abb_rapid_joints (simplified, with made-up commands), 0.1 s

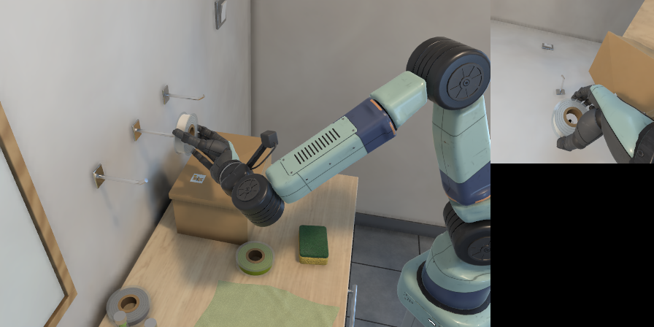R joints 37 24 21 99 76 -76 66, 484 -402 1152, 51 -81 30, -64 -59 -49, 83, tips 15 -1 124, 21 96 125, 4 96 125, -12 93 122, -27 91 109. Camera 763 318 1658, -39 -69 -61, -86 50 -1
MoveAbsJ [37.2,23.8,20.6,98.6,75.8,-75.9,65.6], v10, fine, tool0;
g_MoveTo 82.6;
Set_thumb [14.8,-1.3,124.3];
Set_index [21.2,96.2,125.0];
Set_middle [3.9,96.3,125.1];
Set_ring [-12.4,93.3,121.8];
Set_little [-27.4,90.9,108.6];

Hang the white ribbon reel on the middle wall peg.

MoveAbsJ [37.3,28.1,19.7,93.0,74.5,-74.5,64.3], v300, fine, tool0;
g_MoveTo 68.0;
Set_thumb [15.6,18.5,124.6];
Set_index [20.8,85.2,126.0];
Set_middle [4.0,91.1,125.2];
Set_ring [-12.2,92.8,121.9];
Set_little [-27.1,92.4,108.0];
